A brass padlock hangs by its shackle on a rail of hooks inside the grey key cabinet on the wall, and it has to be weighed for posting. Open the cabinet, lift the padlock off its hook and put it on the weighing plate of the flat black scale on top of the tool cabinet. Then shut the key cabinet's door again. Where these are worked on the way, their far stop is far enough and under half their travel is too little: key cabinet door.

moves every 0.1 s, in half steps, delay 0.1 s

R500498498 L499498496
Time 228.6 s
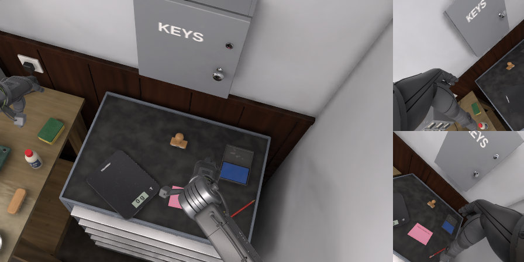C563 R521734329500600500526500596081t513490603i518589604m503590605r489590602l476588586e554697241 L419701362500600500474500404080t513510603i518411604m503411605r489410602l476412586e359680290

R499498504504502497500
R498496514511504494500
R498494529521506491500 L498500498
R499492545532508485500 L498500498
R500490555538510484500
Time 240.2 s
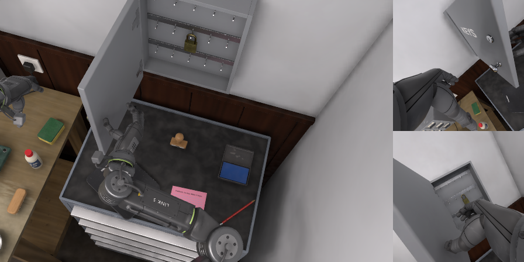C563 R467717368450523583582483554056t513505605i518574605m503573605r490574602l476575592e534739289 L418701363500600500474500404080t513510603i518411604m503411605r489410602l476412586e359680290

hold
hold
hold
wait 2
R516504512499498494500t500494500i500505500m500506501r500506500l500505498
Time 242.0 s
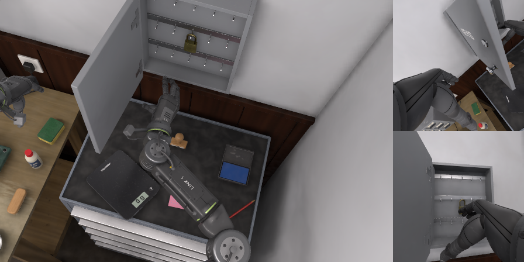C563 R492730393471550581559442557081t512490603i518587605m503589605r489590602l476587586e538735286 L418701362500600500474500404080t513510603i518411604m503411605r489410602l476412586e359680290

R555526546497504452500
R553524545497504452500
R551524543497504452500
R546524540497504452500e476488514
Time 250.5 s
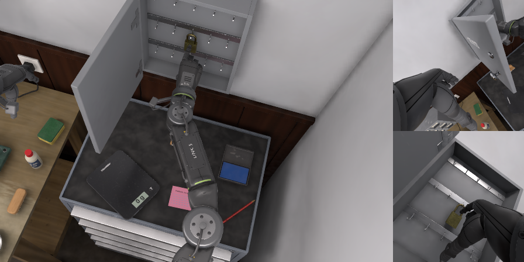C563 R512728420506560580518421558061t512489603i513589604m505536563r492534556l482532550e517722297 L418690363500600500474500404080t513510603i518411604m503411605r489410602l476412586e359669290

R509498519
hold
hold
R501496494
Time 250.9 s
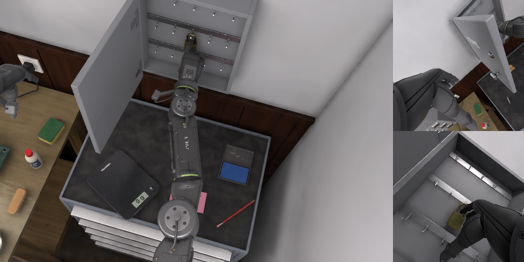C563 R513728424507560580518421558061t512489603i513589604m505536563r492534556l482532550e507723300 L418690362500600500474500404080t513510603i518411604m503411605r489410602l476412586e359669290

hold
hold
hold
R501502492
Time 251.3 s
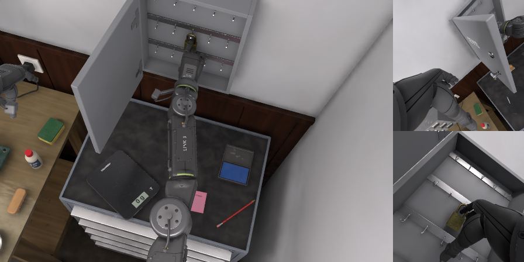C563 R513728424507560580518421558061t512489603i513589604m505536563r492534556l482532550e504724300 L418690362500600500474500404080t513510603i518411604m503411605r489410602l476412586e359669290

R501506492e498508500
R500508490e506506501
R500508490e512502498
hold
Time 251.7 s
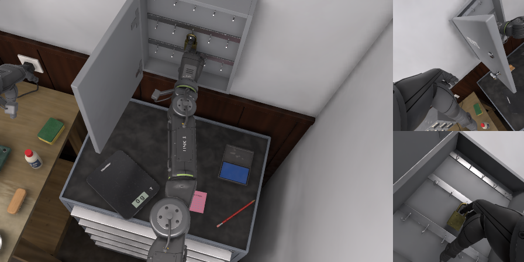C563 R513729424507560580518421558061t512489603i513589604m505536563r492534556l482532550e504724300 L418690362500600500474500404080t513510603i518411604m503411605r489410602l476412586e359669290

R503502491
R503502491
hold
hold
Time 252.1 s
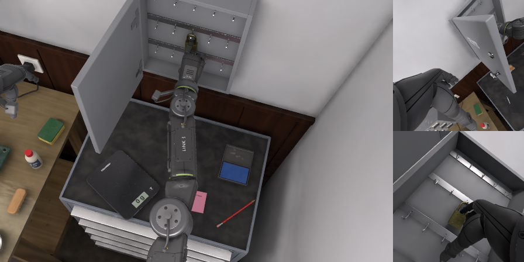C563 R513729424507560580518420558061t512489603i513589603m505536563r492534556l482532550e503724301 L418690362500600500474500404080t513510603i518411604m503411605r489410602l476412586e359669290

Ri499500500
hold
Ri499499500
hold
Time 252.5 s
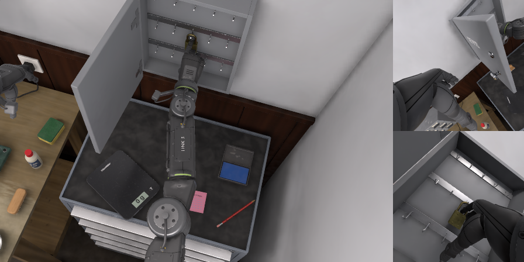C563 R513729424507560580518420558061t513489603i513590603m505536563r492534556l482532550e503725301 L418690362500600500474500404080t513510603i518411604m503411605r489410602l476412586e359669290

hold
Rt500505501i500493502
hold
Ri500494502
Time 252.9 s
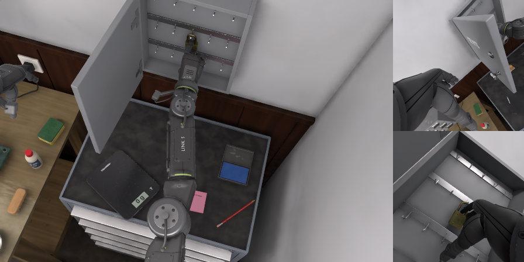C563 R513729424507560580518420558060t513490603i512589603m505536563r492534556l482532550e503725301 L418690362500600500474500404080t513510603i518411604m503411605r489410602l476412586e359669290

Rt500503501i500492502
Rt500508502i500487503m500500498r500500499l500500499
Rt500509502i500486503m500500497r500500498l500500498
Rt500507501r500500497
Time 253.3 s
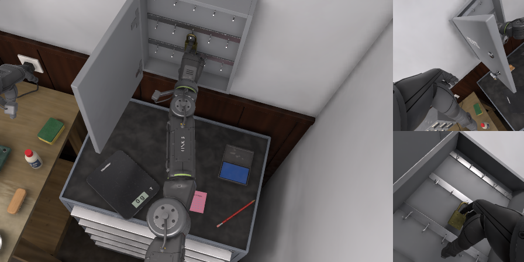C563 R513729424507560580518420558051t513498605i513586604m505536562r492534555l482532550e503724301 L418690362500600500474500404080t513510603i518411604m503411605r489410602l476412586e359669290

Ri500488502m500500497l500500498
Rr500501498
Rl500501498
Rr500501499
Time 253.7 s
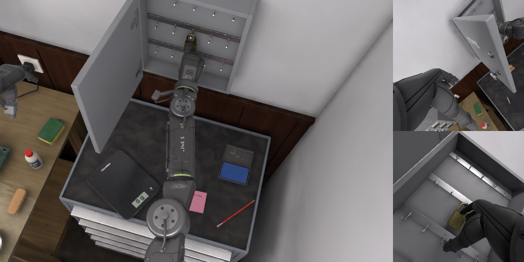C563 R513729424507559580518420558045t513503606i513585605m505536559r492534553l482533548e502724301 L418690362500600500474500404080t513510603i518411604m503411605r489410602l476412586e359669290

R501506492m500501499r500500499
R500506490t500494499i500497501m500500504r500500502l500500501
R500504488i500496501m500500504r500499504l500499503
R502502486t500501500i500490502m500500503r500500503
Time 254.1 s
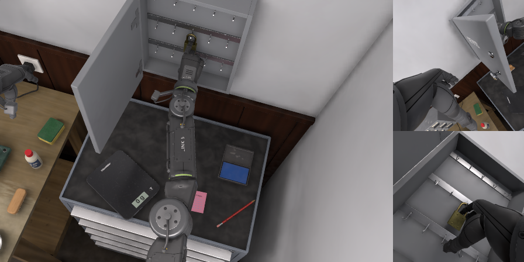C563 R513729424507559580518420558048t513501606i513586604m505536560r492534553l482533547e504724300 L418690362500600500474500404080t513510603i518411604m503411605r489410602l476412586e359669290

R502498486t500505500i500487502m500500499r500500499l501500500 L504498497
R500496486m500500498
R500498486t500503500i500488502m500500497l501500498
R498498486r500500498l500501498
